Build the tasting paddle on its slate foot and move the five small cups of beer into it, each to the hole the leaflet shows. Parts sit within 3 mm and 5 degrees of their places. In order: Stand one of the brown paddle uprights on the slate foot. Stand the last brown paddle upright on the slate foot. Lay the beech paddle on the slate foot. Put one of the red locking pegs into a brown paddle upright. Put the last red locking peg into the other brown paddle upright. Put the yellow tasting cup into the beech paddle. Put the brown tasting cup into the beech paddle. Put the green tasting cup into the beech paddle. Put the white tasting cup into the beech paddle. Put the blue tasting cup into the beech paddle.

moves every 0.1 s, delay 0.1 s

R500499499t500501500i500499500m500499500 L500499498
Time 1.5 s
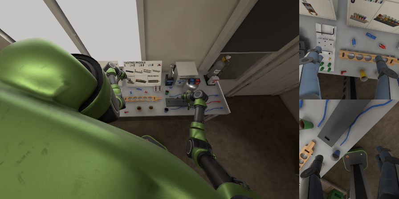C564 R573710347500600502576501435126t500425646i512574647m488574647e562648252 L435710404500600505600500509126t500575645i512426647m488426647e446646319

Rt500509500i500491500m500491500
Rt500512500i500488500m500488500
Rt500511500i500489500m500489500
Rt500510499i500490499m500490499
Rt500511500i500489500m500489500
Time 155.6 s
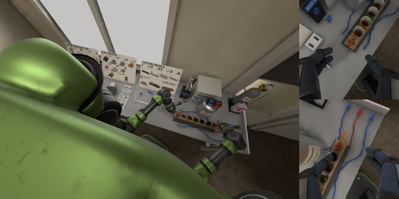C564 R640703286543590510523500403080t500451645i512548646m488548646e548656214 L551702326543590510523500403079t500549645i512452646m488452647e460656279

hold
hold
hold
hold
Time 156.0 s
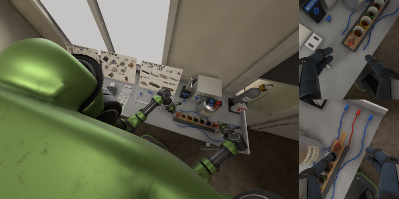C564 R640703286543590510523500403080t500451645i512548646m488548646e548656214 L551702326543590510522500403079t500549645i512452646m488452647e460656279

hold
hold
hold
hold
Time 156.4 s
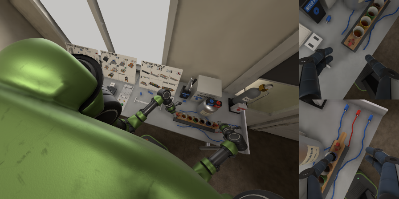C564 R640703286543590510523500403080t500451645i512548646m488548646e548656214 L551702326543590510522500403079t500549645i512452646m488452647e460656279

hold
hold
hold
hold
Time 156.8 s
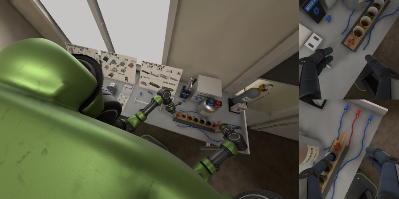C564 R640703286543590510523500403080t500451645i512548646m488548646e548656214 L551702326543590510522500403079t500549645i512452646m488452647e460656279

hold
hold
hold
hold
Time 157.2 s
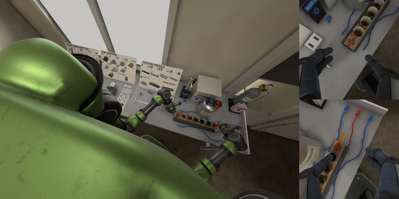C564 R640703286543590510523500403080t500451645i512548646m488548646e548656214 L551702326543590510522500403079t500549645i512452646m488452647e460656279

done
